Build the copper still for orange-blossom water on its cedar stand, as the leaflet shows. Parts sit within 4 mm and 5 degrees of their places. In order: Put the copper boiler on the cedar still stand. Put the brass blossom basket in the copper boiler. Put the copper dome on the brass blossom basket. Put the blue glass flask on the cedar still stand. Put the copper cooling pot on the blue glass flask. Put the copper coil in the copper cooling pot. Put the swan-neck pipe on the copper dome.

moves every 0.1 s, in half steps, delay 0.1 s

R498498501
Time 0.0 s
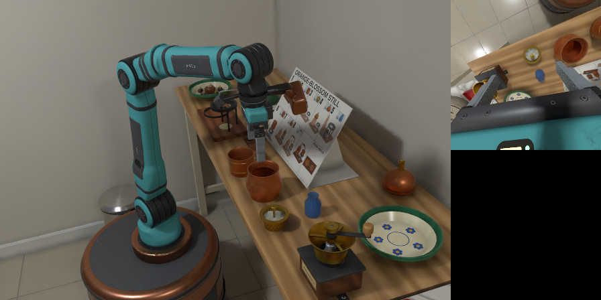C530 R509649504500600500486500599110

R497502510501502498500
R498510520499504496500
R497524541498510493500
R497538563497518489500
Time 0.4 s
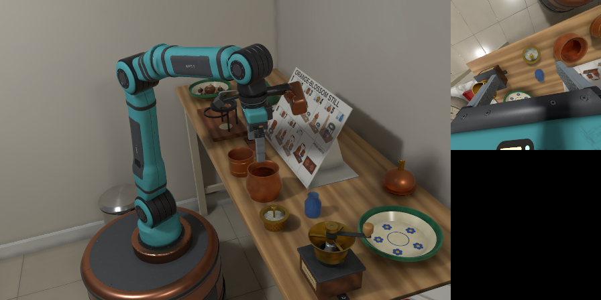C530 R510651507501600500488500599110

R497550582497524482500
R499558593496530478500
R499560598494534476500
R499560598493536473500
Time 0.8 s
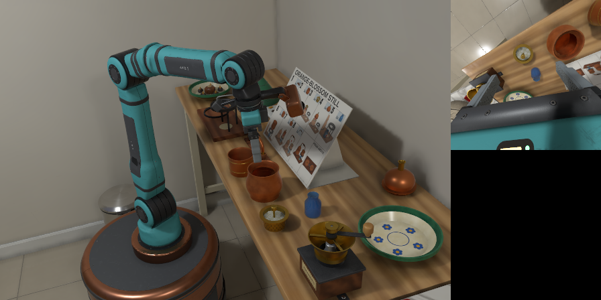C530 R509659520511599497503503600110

R500560596493536473500
R499558593495536474500
R499560591495536474500
R500562589495536474500
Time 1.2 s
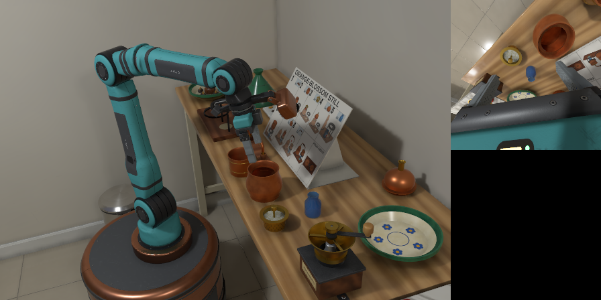C530 R510668533522597491521505598110

R502566588495534474500
R503570586495532474500
R505570576496530476500
R508566560495524480500
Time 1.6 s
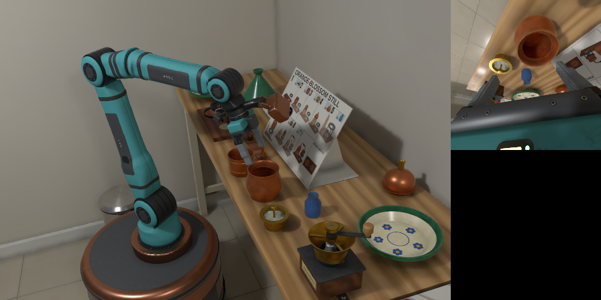C530 R510680548534592482542503591110

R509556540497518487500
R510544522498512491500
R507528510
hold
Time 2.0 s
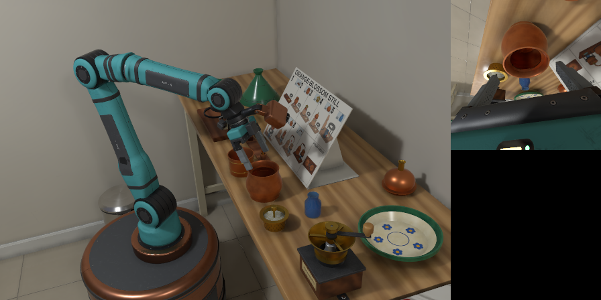C530 R512689553538590477549501587110

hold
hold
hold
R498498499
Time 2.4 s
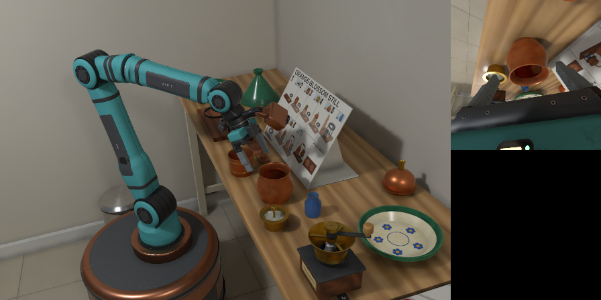C530 R512689553538590477550501587110

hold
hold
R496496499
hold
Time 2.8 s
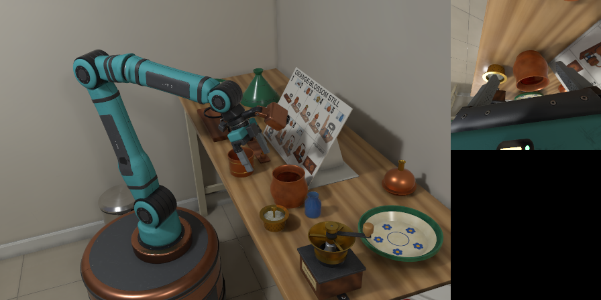C530 R512689553538590477550501587110

hold
hold
R500498500
R512496493
R527494485
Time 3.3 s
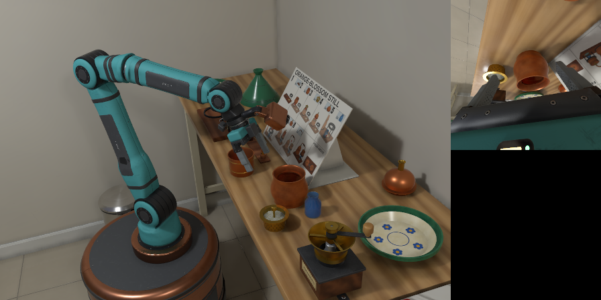C530 R513689553538590477550501587110

R554490472
R574488461501500498500
R581490454
R577494457502500499500
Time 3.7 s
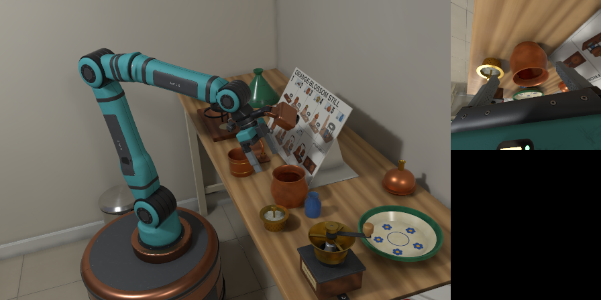C530 R521688549538590477550501587110

R559502467
R542508477
R522510488
R510504494
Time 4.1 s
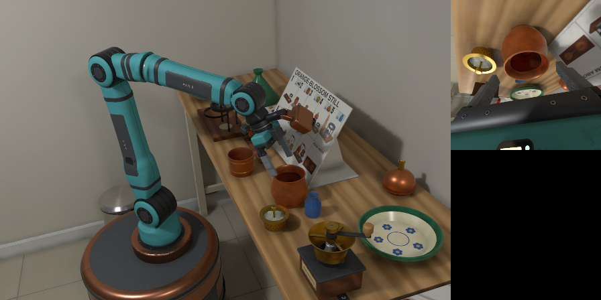C530 R531689543538590478550500587110

hold
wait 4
R497496503
hold
hold
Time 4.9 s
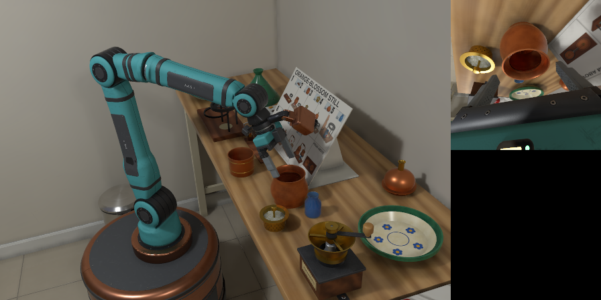C530 R532689543538590478550500587110

hold
hold
R505510497
R512522495
R517540490
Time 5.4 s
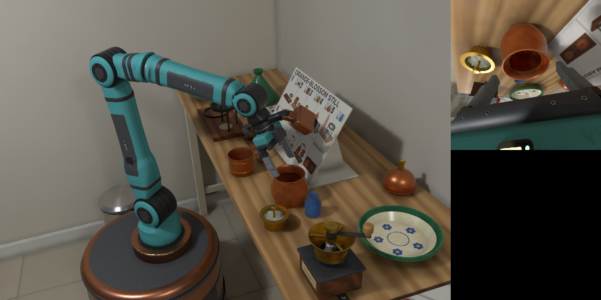C530 R532689543538590478550500587110

R520546487
R518544488
R515536492
R510522494
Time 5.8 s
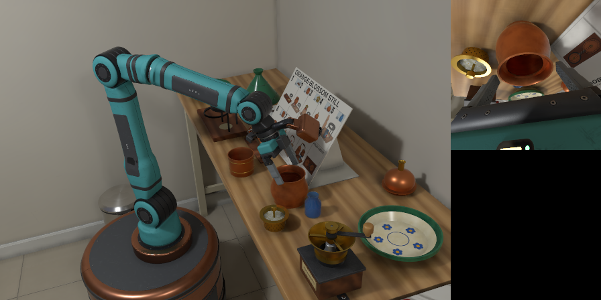C530 R535696541538590478550500587110

hold
hold
hold
hold
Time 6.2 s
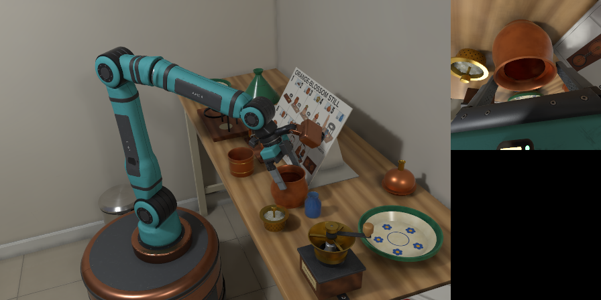C530 R536699540538590478550500587110

R498496501500502500479
hold
hold
hold
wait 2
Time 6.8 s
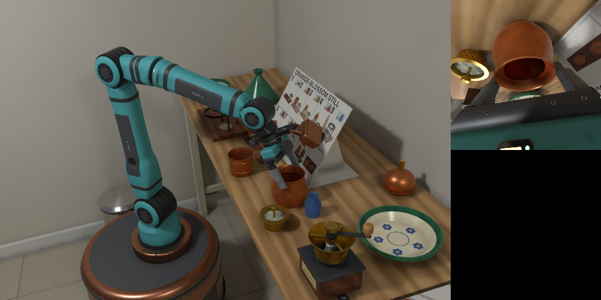C530 R536699540538590478550500586102

R497482503500498500500
R496462505500496500500
R492432514500490500500
R489408526501486498500
R480390548499482498500
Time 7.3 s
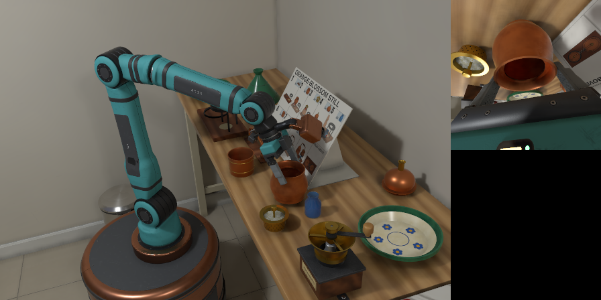C530 R536692542539590480547500588102

R472386571501480498500
R463400595500478500500
R458416613500476500500
R453438624500476500500
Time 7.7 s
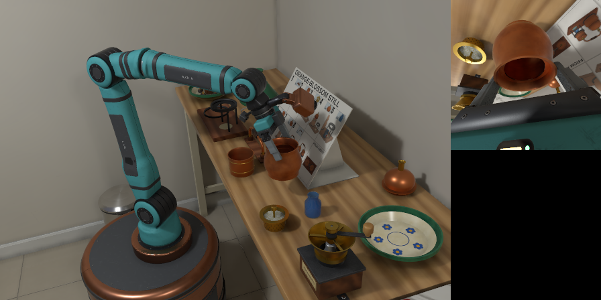C530 R531676555541590484536500593102

R450452631501474498500
R449462637501472498500
R448470639501472498500
R446474639500470500500
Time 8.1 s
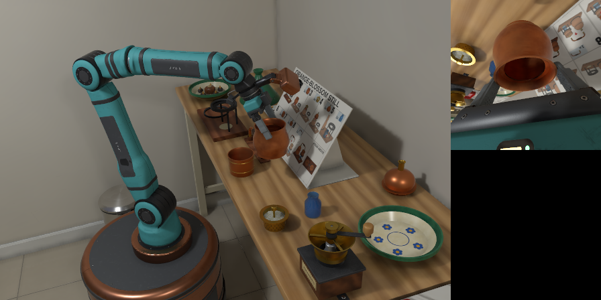C530 R523669575543590490523500597102

R446474639502470501500
R446476639502468501500
R446476639502468501500
R446476639502468499500
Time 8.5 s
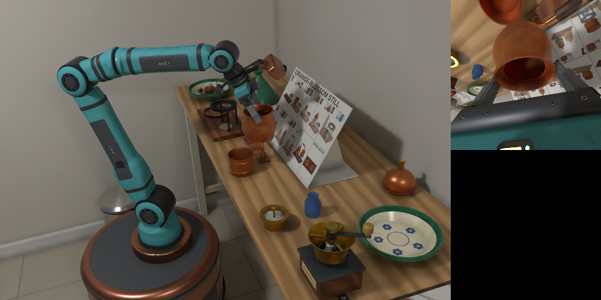C530 R515666597544590497506500600102

R446476639502468499500
R446476639502468499500
R446476639502466501500
R446474639500466500500
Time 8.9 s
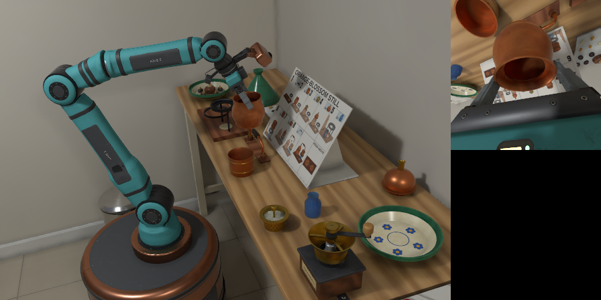C530 R507662619544589505489500599102

R446476639500466500500
R446476639502466501500
R446476641502466499500
R446476641502466501500
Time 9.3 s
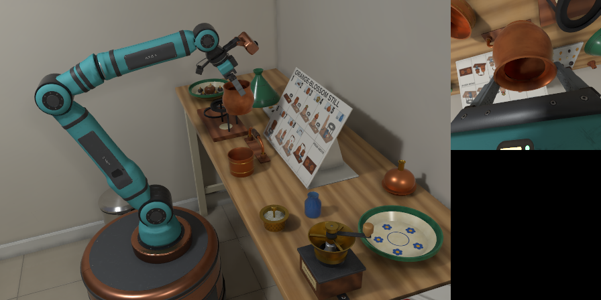C530 R499659640543590513471500596102

R446476641502468501500
R446476639502468501500
R446476639502468501500
R446476639502468501500
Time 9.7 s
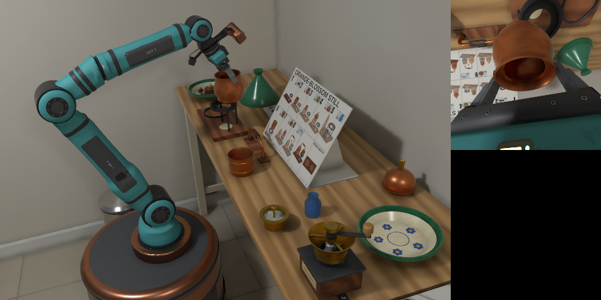C530 R490655662540589520455500589102

R446478641502468501500
R444486640502470501500
R444500640502470501500
R447524635502472501500
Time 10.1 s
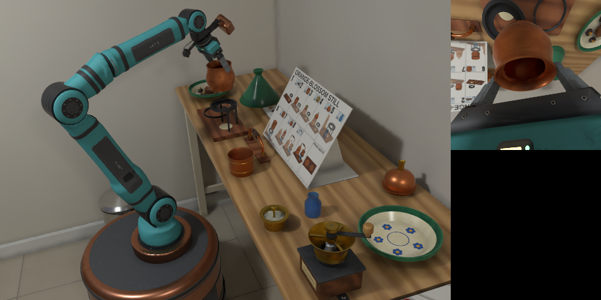C530 R482653684536589527441500580102

R450548625502472501500
R458580605502474501500
R467604580500474500500
R477620552500476500500
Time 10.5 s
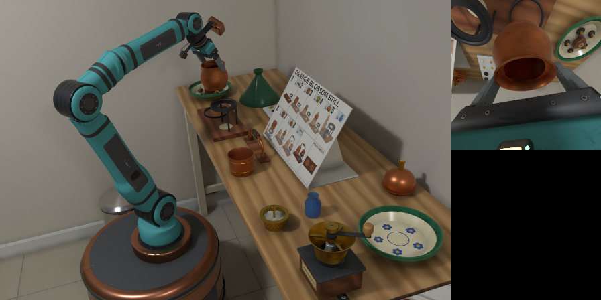C530 R475664701532589532429500571102

R483624531500478500500
R490614514502482501500
R494598507502486501500
R496574501500490500500
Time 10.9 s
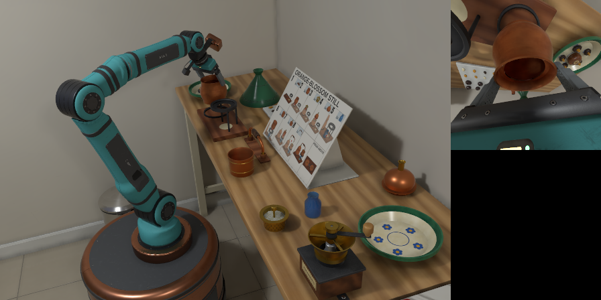C530 R473682705528589536422499563102

R498550499
R496528499500496500500
hold
hold
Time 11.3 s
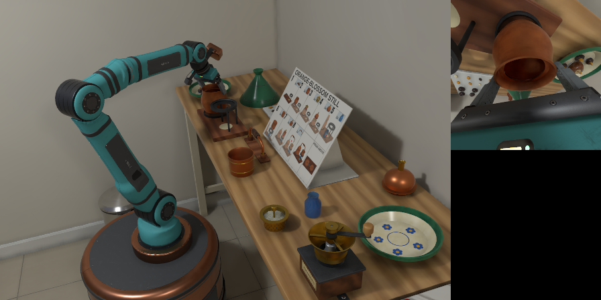C530 R473689705526589536420499560102

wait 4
R499496498
hold
hold
hold
R501502498498500499500
R502510499
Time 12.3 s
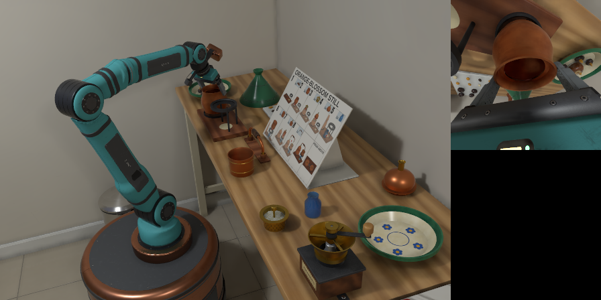C530 R473690705526589536420499560102

R504514499
R502516499498500499500
R500514500
R498512499
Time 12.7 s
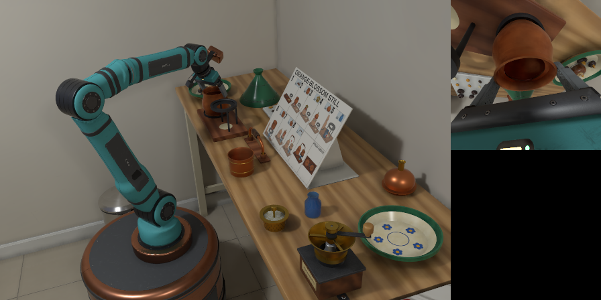C530 R474693705527590535420500560102

hold
hold
hold
R496500499500500500510
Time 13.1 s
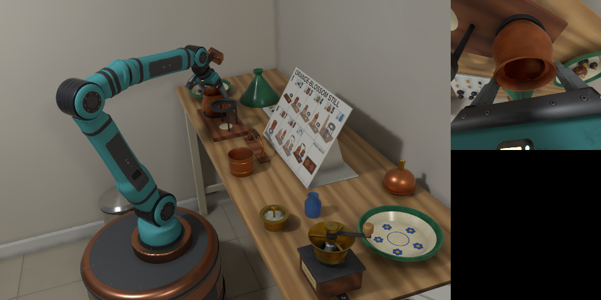C530 R474694705527590535420500560102

hold
hold
hold
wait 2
R493484494
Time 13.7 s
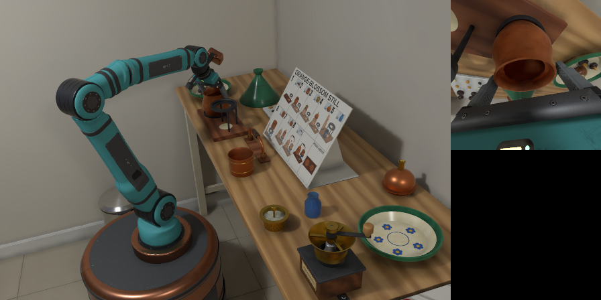C530 R474694705527590535420500560110

R489470488
R484450483500502500500
R483438479500506500500
R487436471500510500500
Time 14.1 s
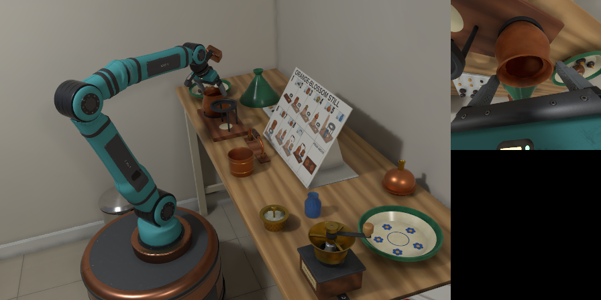C530 R472688703527590535421500561110

R493444459501512498460
R504456433501516498460
R515468404501520498460
R522478379500524500465
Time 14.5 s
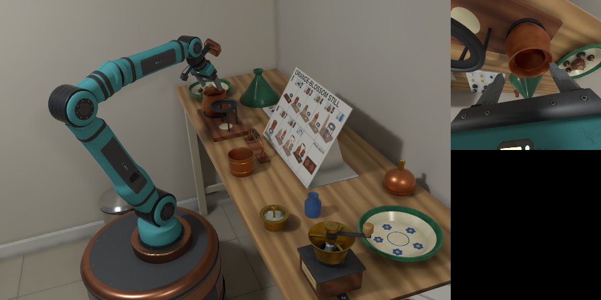C530 R473680694530589533426500567069

R527488366498528499500
R531494359498530499500
R532500357498532499500
R532504357498534499500
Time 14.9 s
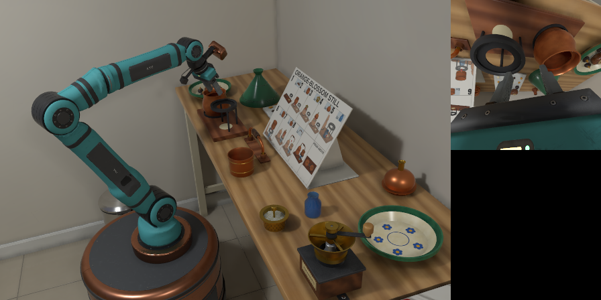C530 R478679673534590528437500578052

R532504357499536498500
R533504362499536498500
R532504364499536498500
R532506366496536499500
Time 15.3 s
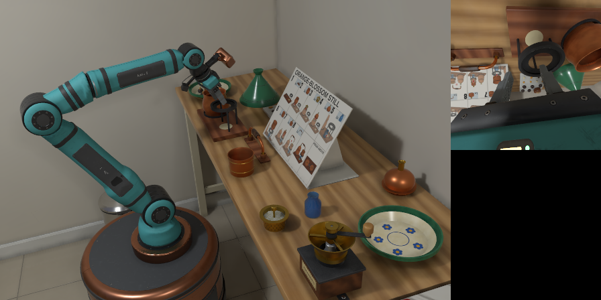C530 R483680651539589522453499588052

R532504366496536499500
R532504366496536499500
R533504362498538499500
R533504360498540499500
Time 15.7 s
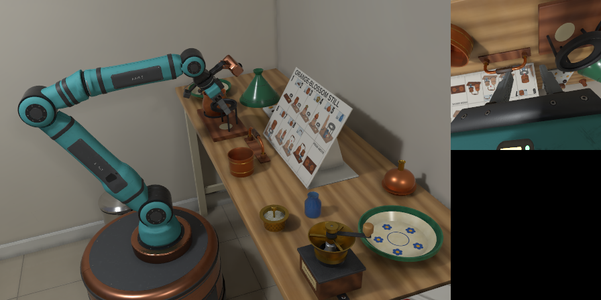C530 R488680630543589513471500596052

R534504356498540499500
R533504353496540499500
R534504350496542499500
R534506350496542499500
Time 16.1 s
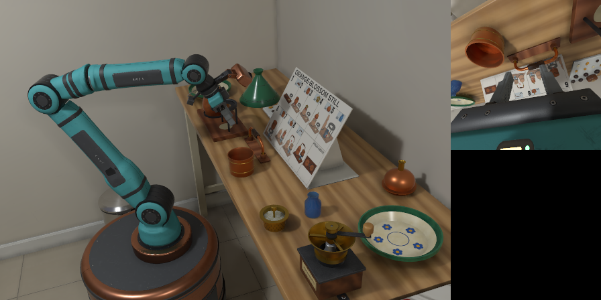C530 R493681608545589504492500600052

R534506350498542499500
R532506349498542499500
R532506349498540499500
R532504349496540499500
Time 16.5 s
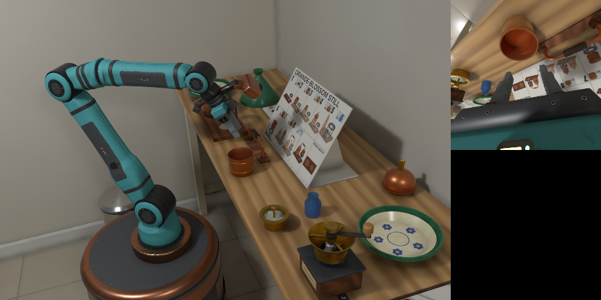C530 R499682584545589494514500599052

R532504349496540499500
R532504351498540499500
R532504351498538499500
R532504351498536499500
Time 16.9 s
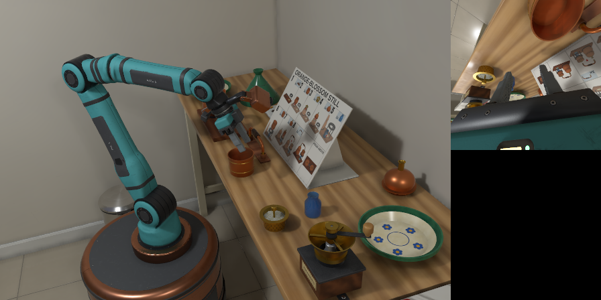C530 R504682562543589484535500594052

R532506351498536499500
R532508351498534499500
R532514351498534499500
R530522357498532499500
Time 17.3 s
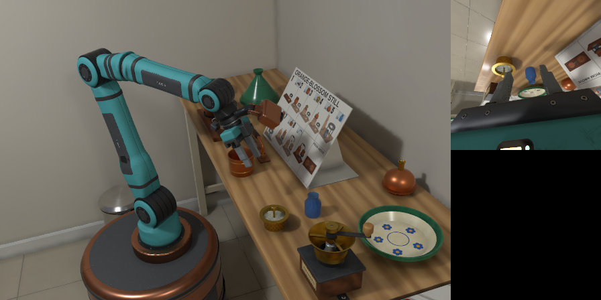C530 R509684539539589476552500586052

R530530365498528499500
R529540382498526499500
R527548404498522499500
R522550431498516499500
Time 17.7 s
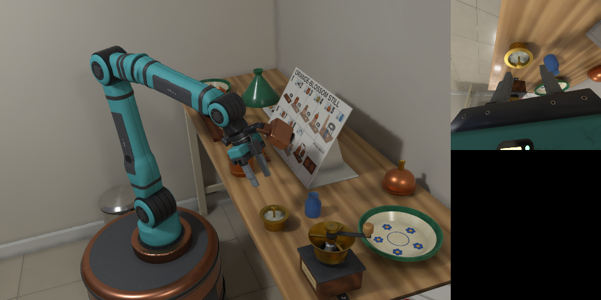C530 R514689519535589471564500577052

R516544457498512499500
R508532477
hold
hold
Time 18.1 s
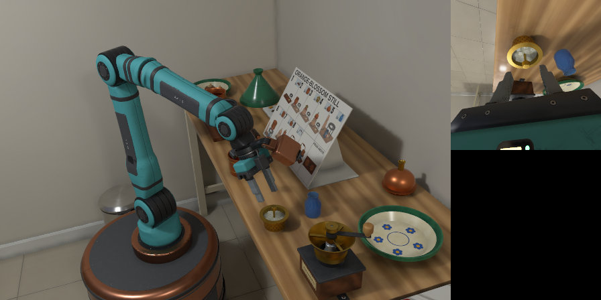C530 R516695514534589468567501574052

hold
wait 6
R504508499
R510522494
R515538490
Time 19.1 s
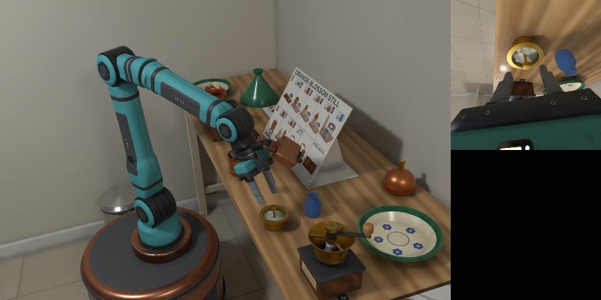C530 R517697513534588468568501574052

R518546486
R516542486500502500500
R512534489
R506520493
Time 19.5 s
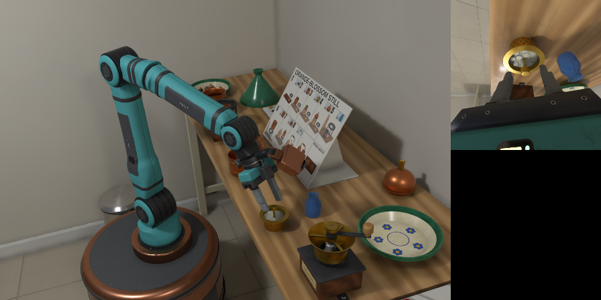C530 R520704511534589468568501573052

R501508498500500500500
hold
hold
hold
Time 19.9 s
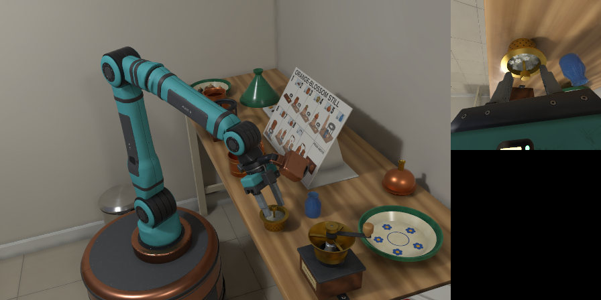C530 R521706510533589468568501573052

R499498502500500500460
R499498502500500500460
R498498501500500500465
R498496501
hold
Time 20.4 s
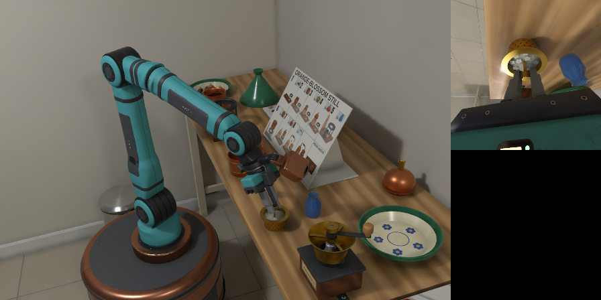C530 R521706510533589468568501573017

hold
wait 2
R497482503500498500500
R496462505500494500500
R496432515500490500500
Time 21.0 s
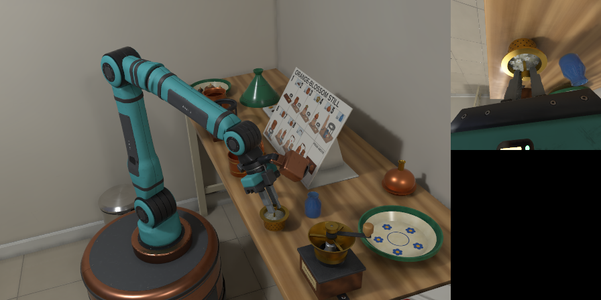C530 R521704510533589469567501574017

R492410527501486498500
R487394553501480498500
R481392576501476498500
R476404601500474500500
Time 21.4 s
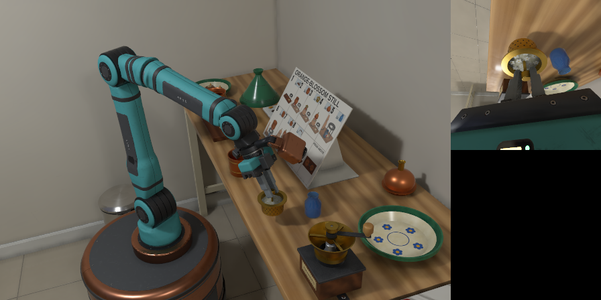C530 R519690517537589472560500580017

R471422618500472500500
R469444633500472500500
R467460638500470500500
R466472642502468501500
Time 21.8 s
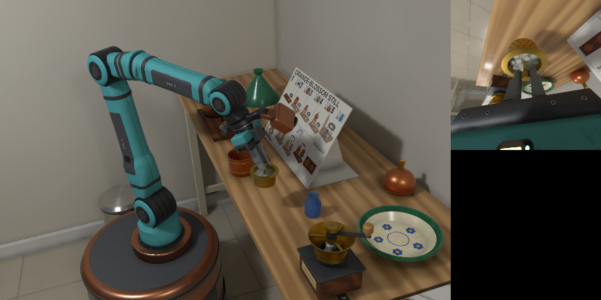C530 R515679536540589477547501588017

R466478644502466501500
R465482646502466499500
R465482646502466499500
R465482646502466499500
